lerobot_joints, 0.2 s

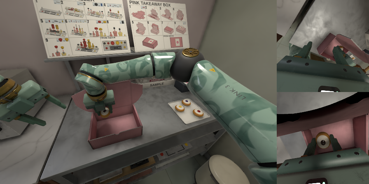R joints 119 5 -103 84 -112 93 -127, 544 30 107, 21 -1 -98, -4 -100 0, 46. L joints 116 56 -87 110 132 -94 112, 517 203 180, 18 -32 -93, 44 -82 37, 70. Torso joints 232. Base. Head -18 35. Camera 197 -27 442, 78 -25 -57, -31 -95 0
{"right_j1.pos": 119.0, "right_j2.pos": 4.6, "right_j3.pos": -103.4, "right_j4.pos": 83.8, "right_j5.pos": -112.4, "right_j6.pos": 93.1, "right_j7.pos": -127.4, "right_grip.pos": 41, "left_j1.pos": 116.2, "left_j2.pos": 55.9, "left_j3.pos": -87.3, "left_j4.pos": 109.6, "left_j5.pos": 132.1, "left_j6.pos": -94.3, "left_j7.pos": 111.9, "left_grip.pos": 64, "t1.pos": 231.7, "forward.pos": 0.0, "left.pos": 0.0, "turn_left.pos": 0.0, "pan.pos": -18.1, "tilt.pos": 35.1}

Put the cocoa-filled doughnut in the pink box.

{"right_j1.pos": 115.5, "right_j2.pos": 4.3, "right_j3.pos": -105.1, "right_j4.pos": 84.0, "right_j5.pos": -114.5, "right_j6.pos": 90.0, "right_j7.pos": -124.9, "right_grip.pos": 40, "left_j1.pos": 116.2, "left_j2.pos": 55.9, "left_j3.pos": -87.3, "left_j4.pos": 109.6, "left_j5.pos": 132.1, "left_j6.pos": -94.3, "left_j7.pos": 111.9, "left_grip.pos": 64, "t1.pos": 231.6, "forward.pos": 0.0, "left.pos": 0.0, "turn_left.pos": 0.0, "pan.pos": -18.0, "tilt.pos": 35.1}
